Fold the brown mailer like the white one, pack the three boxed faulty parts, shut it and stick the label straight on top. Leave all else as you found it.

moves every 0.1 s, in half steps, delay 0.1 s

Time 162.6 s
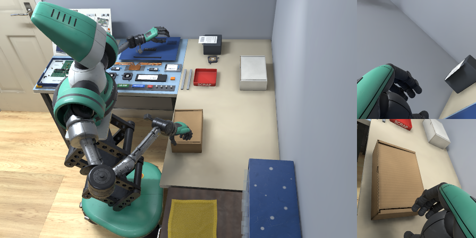C546 R477809508499600499563501578036t515522624i521572625m504573625r488573621l473575609e413757421 L454818727577555532443582496031t515476624i521430625m504430625r487430622l472427610e367794641

B506512481
B512524463
B517532450
B517533448
R504500504 B514528457
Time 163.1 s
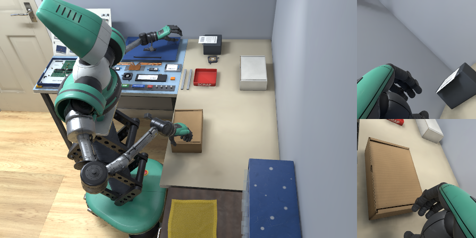C546 R478809508499600499572501569036t515522624i521572625m504573625r488573621l473575609e404757429 L484819728580555522443582503031t515476624i521430625m504430625r487430622l472427610e386794653

B508516475
hold
hold
hold
hold
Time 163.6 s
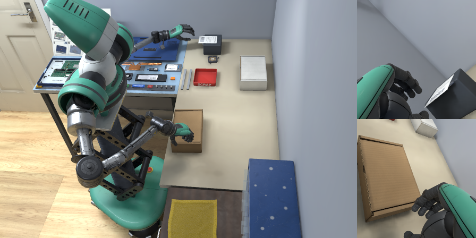C546 R478809506499600500575501566036t515522624i521572625m504573625r488573621l473575609e401757431 L493817726581555519443582506031t515476624i521430625m504430625r487430622l472427610e393794657

hold
hold
hold
hold
hold
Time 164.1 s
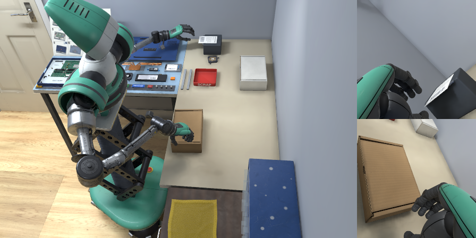C546 R478809507499600499575501566036t515522624i521572625m504573625r488573621l473575609e401757432 L494818727581555519443582506031t515476624i521430625m504430625r487430622l472427610e393794657

hold
L536518496
L567532489500498500500
L573526488
L555512492
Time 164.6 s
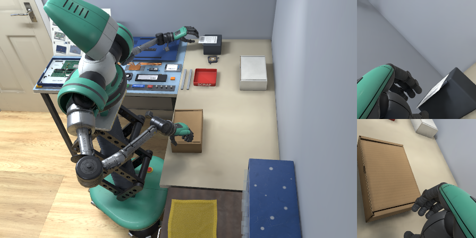C546 R478809507499600499575501566036t515522624i521572625m504573625r488573621l473575609e401757432 L504823725581555519443582505031t515476624i521430625m504430625r487430622l472427610e402795656

L530502497
L510500499
hold
Lt500497500i500502500m500502500r500503500l501503500
Lt500495500i500505500m500504500r500505500l501505500
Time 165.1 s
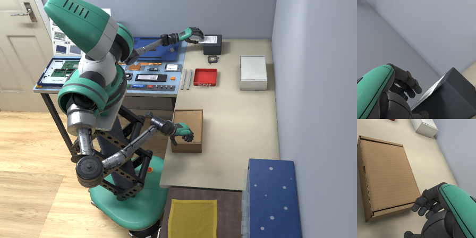C546 R478809507499600499575501566036t515522624i521572625m504573625r488573621l473575609e401757432 L508823725581555520443582505031t515476624i521430625m504430625r487430622l472428610e405795657

Lt500495500r500505500l500505500
Lt500495500i500505500m500504500r500505500l500505500
Lt500496500i500505500m500504500r500505500l500505500
Lt500496500i500505500m500504500r500505500l500506500
Lt500496500i500505500m500504500r500505500l500506500
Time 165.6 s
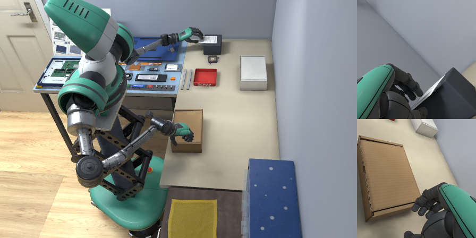C546 R478809507499600499575501566036t515522624i521572625m504573625r488573621l473575609e401757432 L508823725581555520443582505015t515468624i521439625m504437625r487439622l472437610e405795657

Lt500496500i500505500m500504500r500505500l500506500
Lt500496500i500505500m500504500r500506500l500506500
Lt500496500i500505500m500504500r500506500l500506500
Lt500496500i500506500m500504500r500506500l500505500
Lt499495500i500501500m500504501
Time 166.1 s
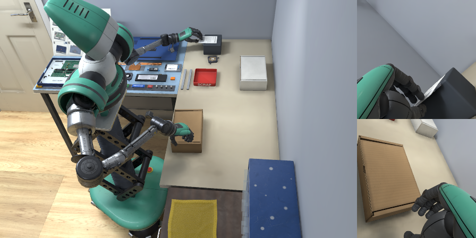C546 R478809507499600499575501566036t515522624i521572625m504573625r488573621l473575609e401757432 L508823725581555520443582505006t516464625i521444626m504442625r487447622l472445610e405795657

Lt499500499i500500499m500504500
Lt500500499m500505500
Lt500496499i500505499m500501499r500503500l500503500
Lt501491498i499507498
Lt501487497i499508498m500501499
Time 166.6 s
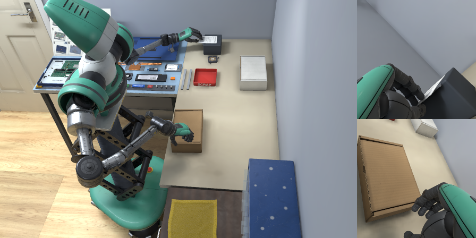C546 R478809507499600499575501566036t515522624i521572625m504573625r488573621l473575609e401757432 L508823725581555520443582505003t515463625i521444626m504446625r487451622l472449610e405795657

hold
L502502500500500502500t501491497i500508497m500502499r500501499
Li500509497
Lr501502499
Lt501492498i499507498m500502499
hold
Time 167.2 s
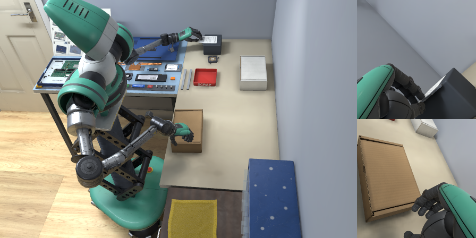C546 R478809507499600499575501566036t515522624i521572625m504573625r488573621l473575609e401757432 L508823725581555520443582506000t515460624i521444626m504446625r488451622l472450610e405795657

hold
hold
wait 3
L498484500i499508497
L492462503e469492509
L482438504e453486513
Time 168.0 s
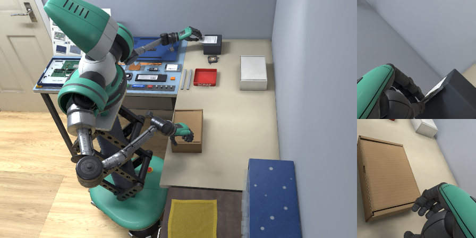C546 R479809507499600499575501566036t515522624i521572625m504573625r488573621l473575609e401757432 L508819725581555520443582506000t515459624i521446626m504447624r488452622l472450610e402795657

L472424503e443482514
L465412496500502500500e437476515
L464414486500506500500e435474513
L472440451500516500500e442482502
L485474415500526500500e451492491
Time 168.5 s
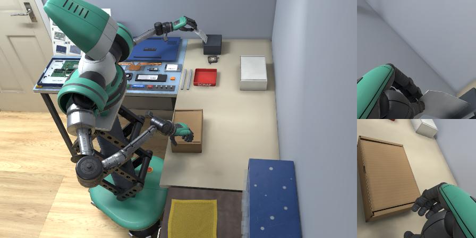C546 R478809507499600499575501566036t515522624i521572625m504573625r488573621l473575609e401757432 L499800721581556516442581508000t515458624i520447625m504446624r488453621l472450610e386789660

L489490397500530500500e456498485
L488494393500532502500e462498486
L488492391500532502500e466496488
L490492390500532502500e471494489
L490494392500532502500e475492493
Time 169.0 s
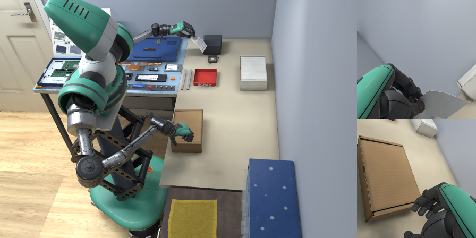C546 R478809507499600499575501566036t515522624i521572625m504573625r488573621l473575609e401757432 L496798692582557494445580524000t515458624i520447625m504446624r488453621l472450610e376788657

L490494392502534502500e479492494
L490492392500534502500e481492496
L490492392500532502500e486492500
L492492392500532502500e488492501
L492492392500532500500e494494503
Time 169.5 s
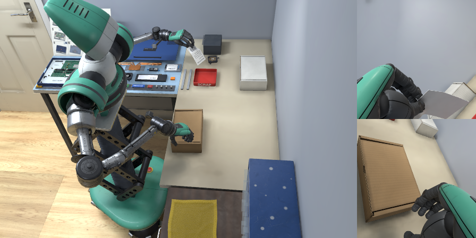C546 R478809507499600499575501566036t515522624i521572625m504573625r488573621l473575609e401757432 L494797664576559473453579540000t515458624i520447625m504446624r488453621l472450610e371786656

L494496392500530500500e496494502
L494500392500528502500e498496504
L494500390502528502500e503496506
L494500390502528500500e509498507
L494498392502528500500e513498511
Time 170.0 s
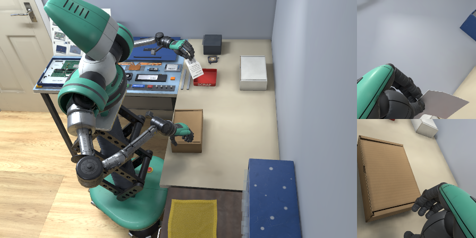C546 R478809507499600499575501566036t515522624i521572625m504573625r488573621l473575609e401757432 L491796632565560454465578553000t515458624i520447625m504446624r488453621l472450610e371785657

L496498392500526500500t500494497i500505498m500502499e520498516
L496498392500526502500
L496500390502528502500
L494500390502528500500e543500522
L494500390502526500500e549500523
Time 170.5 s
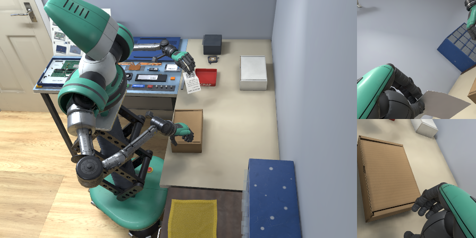C546 R478809507499600499575501566036t515522624i521572625m504573625r488573621l473575609e401757432 L490796606553562442477576560000t515459624i521448625m504447624r488453621l472450610e379784662

L496498390502526500500e559500524
L496498390502526500500e571502520
L496498390500528502500e580504517
L496500390500526502500e588506511
L498500390502526500500
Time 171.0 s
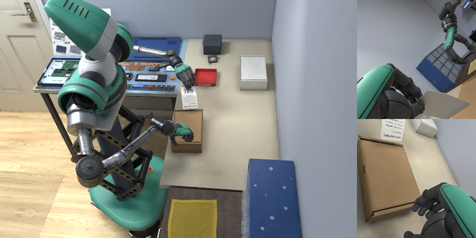C546 R478809507499600499575501566036t515522624i521572625m504573625r488573621l473575609e401757432 L488797577537563432491575565000t515459623i521448625m504447624r488453621l472450610e397785666

L496498388502526500500
L496498388502528500500
L497498396502526500500
L499498434500516500500
L499498474
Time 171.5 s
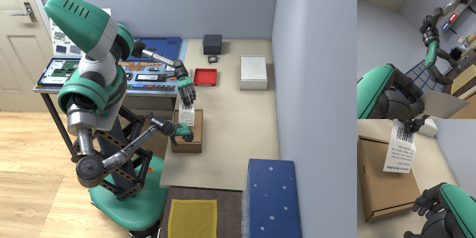C546 R478809507499600499575501566036t515522624i521572625m504573625r488573621l473575609e401757432 L486797551522565427505574567000t515459623i521448625m504447624r488453621l472450610e419790660

L500498498
hold
hold
hold
L500512484500498498500t499494498i500504499m500502499
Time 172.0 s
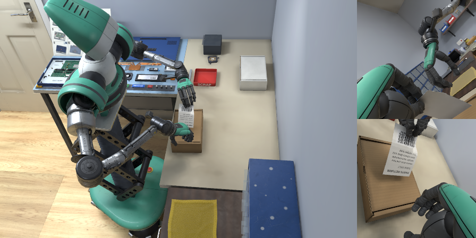C546 R478809507499600499575501566036t515522624i521572625m504573625r488573621l473575609e401757432 L486797551522564427505574567000t515459623i521448625m504447624r488453621l472450610e419791659

L497524470500494496500e501510488
L494528464500492496500e500514484
L495526468500494496500
L496518478500496496500
hold
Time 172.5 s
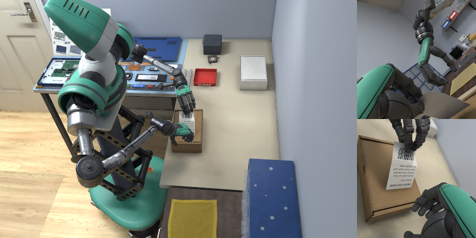C546 R478809507499600499575501566036t515522624i521572625m504573625r488573621l473575609e401757432 L485803543528563428504574567000t515459624i521448625m504447624r488453621l472450610e419794655

hold
hold
hold
hold
L500498502
hold
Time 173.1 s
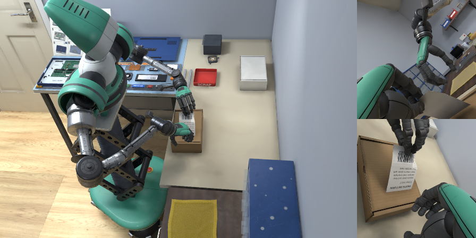C546 R478809507499600499575501566036t515522624i521572625m504573625r488573621l473575609e401757432 L485803543528563428504574567000t515459624i521448625m504447624r488453621l472450610e418794655

hold
hold
R507508525500508500500 L498516516496500502500
R514516551502516498500 L498532534492502505500
R515520567502518498500 L499542542489502505500
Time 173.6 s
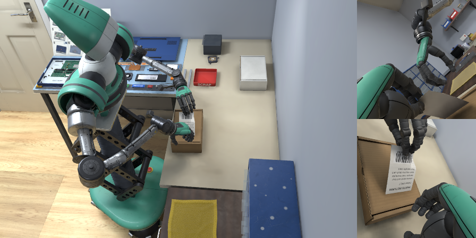C546 R480810512499600500579500562036t515522624i521572625m504573625r488573621l473575609e405760434 L485806547527562426503576565000t515459624i521448625m504447624r488453621l472450610e414796655

R515518567500518496500 L502544538488500501500
R517518567500518496500 L501548532488500501500
R517520565502520496500 L501548524488500501500
R517520565502520498500 L500544518492500501500
R515522561502518498500 L501540512496500500500e493508487
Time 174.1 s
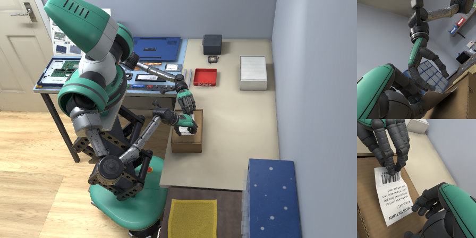C546 R484816529501600501588498548036t515522624i521572625m504573625r488573621l473575609e417772444 L485817554526554420503582557000t515459624i521448625m504447624r488453621l472450610e405801649

R509530547 L501524506
R503540530
R502536514
R498526504
R496522498 Li500503499m500499501
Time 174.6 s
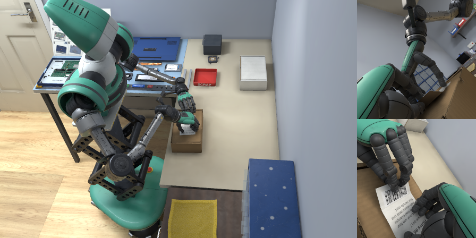C546 R486822536503600502590496544035t515521624i520571625m504572625r488573621l473575609e420778450 L485820555526554420503583556000t515461624i521449625m504448624r488450622l472450610e405801648

Ri501502501 L502500502
Rt500500501i501502501 Lr500503498
Ri501503501 Li500502499
hold
R496522498498500502500i501504501
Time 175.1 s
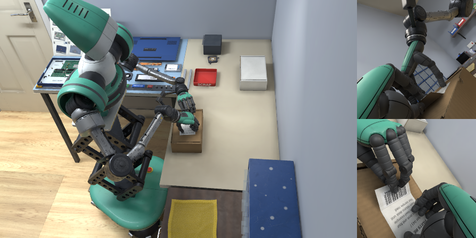C546 R486822536503600502590496544035t515522625i521571625m504572625r488573621l473575609e420778450 L485820555526554420503583556000t515461624i521449625m504447625r487450622l472450610e405801648

Lt500496499i500501500r501501499
Rm500500501 L504496500t501500500i500500501r501500500
R498522498 L504492500t500501500i500499500m500499500r500499500l500499500
Rt500499500i501504501 L504492498t500502500i500498500m500498500r500498500l500498500
L502494502t499502499i500497499m500497500r499497500l500497500
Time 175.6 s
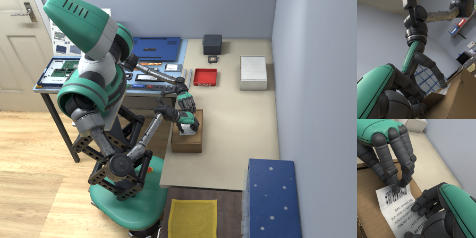C546 R486822536504600502590496544036t515521625i521572625m504572625r488573621l473575609e420778450 L485819554526554420503583556002t516463625i521447625m504446624r487449621l472448610e406801648

L503496508t499503500i500496500m500496500r500497500l500496500
L504496514t499505499i500492500m500494500r500492500l500491500
Rm501502501 L504496516r500491500l500491500
Ri500503500 L502494518t498502499m500496501
L502494522l500495500
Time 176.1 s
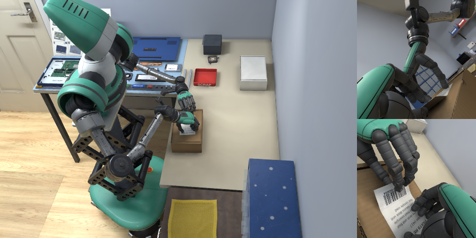C546 R486822537504600502590496544036t515521624i522573626m505572625r488573621l473575609e420778450 L485819556526554420503583556017t516471625i521439625m504439625r487439621l472439610e405801649

Ri499502500 L502492522t497499499
L504494522t497497499
Ri499500500m499501500 L504494520
Lt496496498
Ri499499501 Lt500497500
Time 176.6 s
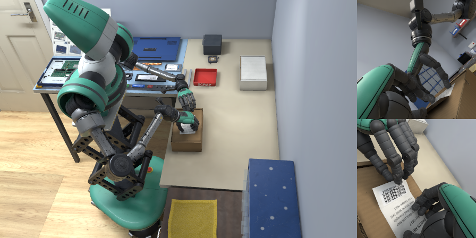C546 R486822537504600502590496544036t516522624i521575625m505573625r488573621l473575609e420778450 L486817560526554420503583556015t514469624i521439625m504439625r487438622l472436610e404800650

Ri499498501m499501501 Lt501499500
Rt499502500i500499500m499500500
Rt500508499i500496499m500498500
Rt500509498i500495499m500497499
Rt500508499 L504502498
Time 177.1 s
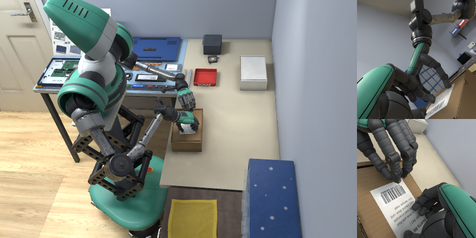C546 R486822537504600502590496544035t516524624i521574625m504572625r488573621l473575609e420778450 L485817560526554420503583556014t514468624i521439625m504439625r487438622l472436610e404800650

Rt499506499i500496500 L506502495
Rt499500500
Rt499498500i499498500m500501500 L502500498
Rt499497501m500501501
Rt499496501i499499500 L503498506500500502500
R496520498t499495501 L509486531509500509500
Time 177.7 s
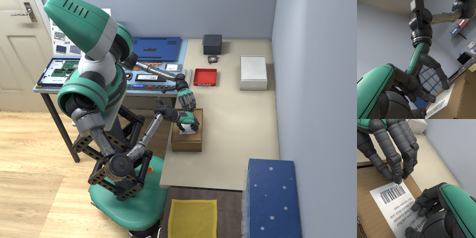C546 R486822537504600503590495544029t516528623i521573625m504571625r488573621l473575609e420778450 L486817560525554420502582557014t514468624i521439625m504439625r487438622l472436610e405800650

R497518506 L514472559518500516500e517450565
R495518513m500501501 L518466572524500519500e525430578
R494518519t500495501i501501501 L520466576524500519500e526426574
R494518521i501502501 L520464576524500519500
R494516523e512508515 L520466570522498520500t501504500i500496500m500496500r500496500l501496500
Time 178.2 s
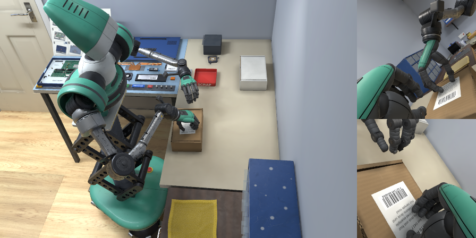C546 R486822541504600501590496543031t511524624i520570625m504570625r488573621l473575609e422780453 L490809579515573434489568573014t515468624i521439625m504439625r487438622l472436610e410784667

R495516531e516508520 L518476550518496514500t501509500i500490500m500491500r500491500l501491500
R498516536e519512528 L513490529511492509500t500514500i500485500m500486500r501489500l500489500
R499516542e520516534 L512496517506488503500t500515500i500485500m500486500r501489500l500487500
R499516544500500502500e518516534 L514494515506488501500m500490500r500490500l500490499
R500516540 L514496517506488501500i500496500
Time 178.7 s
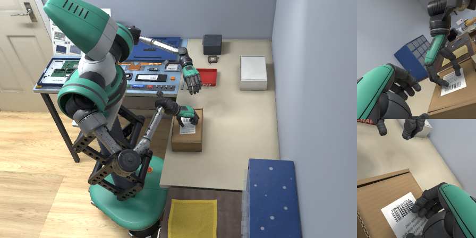C546 R486822550503600501590497543034t511520624i520569625m504570625r488573621l473575609e428781459 L493806586515580442479560577049t515485624i521421625m504421625r488423622l473420609e411774674

R501516530 L514496517506488503500
R498516502 L514496517506488503500l500499500
R497516474 L514496515508488503500
R495518452 L512496515508488503500
R496518440 L511494513506488503500
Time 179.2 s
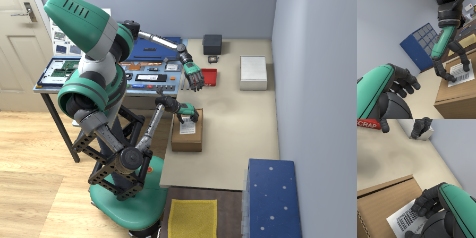C546 R486822549504600502590496544033t516524624i522573625m504571625r488573621l473575609e427782459 L496805591519584448470555578051t515486624i521421625m504421625r487421622l473418609e411767677

R495518436 L511494513506488501500
R495518438 L513494513508488501500
R496518442 L513496513508488503500
R496518448 L513496513506488503500
R496518462 L513496513506488503500
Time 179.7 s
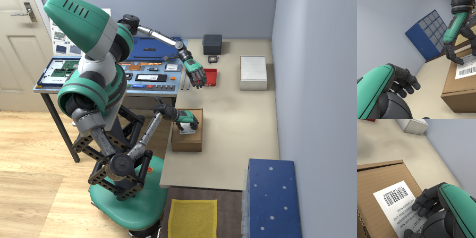C546 R485822537504600503590495544033t517524624i522574625m504571625r488573621l473575609e419778449 L499804594522587456460550577051t515486624i521421625m504421625r487421622l473418609e412761679

L513496511506488501500e505466510
L509496505504492502500e505476506
Le502490502
hold
hold
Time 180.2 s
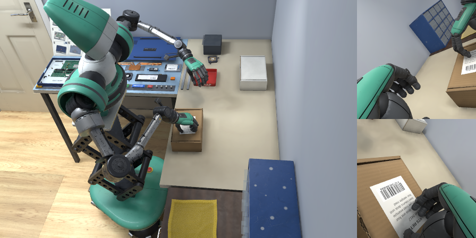C546 R485822535504600503590495544034t517525624i522575626m504571625r488573621l473575609e418777448 L500803596524588459455547576051t515486624i521421625m504421625r487421622l473418609e412756680

R498486478496500504500m500501500
R498454464498496502500t498494501i499501500m500504501r500502501l500503500e493462471 L502500500
R498438446504486498500t499490500i500506500m500509500r500508501l500507501
R494446428505478493500t500488500i500510500m500511500r500511500l500509500
R491456418505474491500t500490500m500509500
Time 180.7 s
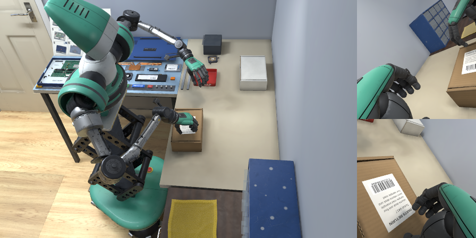C546 R484812525505600504586493551049t515515624i521579626m504579625r488580622l473582610e412768440 L501804596523588459455547576051t515486624i521421625m504421625r487421622l473418609e412756680

R493456416507472491500i500505500m500505500l500505499
R493458418507472493500
R494460424507474493500
R497474450
R500490480502494498500
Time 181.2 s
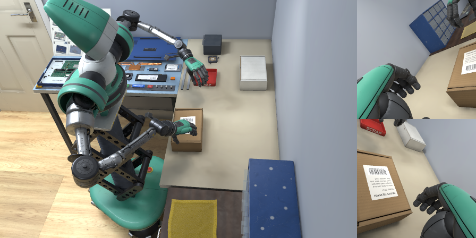C546 R483802506511599511572484567060t515509625i521584626m504584626r488585621l473586609e396753430 L500803596523588459455547576051t515486624i521421625m504421625r487421622l473418609e412756680

hold
hold
hold
hold
hold
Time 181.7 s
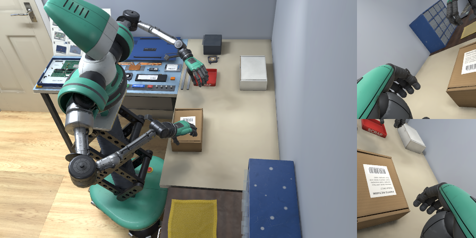C546 R483802506512599511572484568060t515509625i521584626m504584626r488585621l473586609e396753430 L500804596523588459455547576051t515486624i521421625m504421625r487421622l473418609e412756680

hold
hold
hold
hold
hold
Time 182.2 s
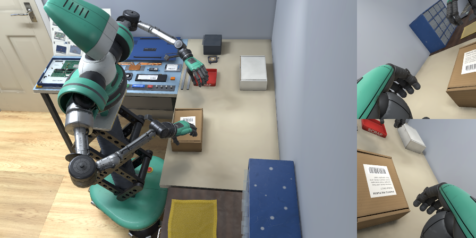C546 R483802506511599511572484568060t515509625i521584626m504584626r488585621l473586609e396753430 L500804596523588459455547576051t515486624i521421625m504421625r487421622l473418609e412756680

done
